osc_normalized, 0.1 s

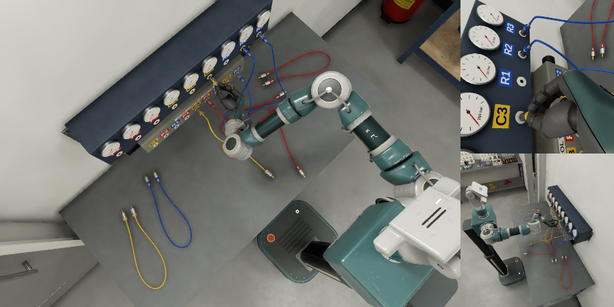R 686 -48 328, 100 -1 0, 0 -91 -41, 0, tips 16 39 124, 21 54 125, 6 54 124, -10 41 66, -22 39 59. Base. Camera 331 238 1322, 16 -15 -97, -69 -73 0

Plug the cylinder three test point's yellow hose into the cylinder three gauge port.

[0.000, 0.000, 0.000, 0.000, 0.000, 0.000, 1.00, 0.000, 0.000, 0.000, 0.000, 0.000, 0.000, 0.000, 0.000, 0.000, 0.000, 0.000, 0.000, 0.000, 0.000, 0.000, 0.000, 0.000, 0.000]
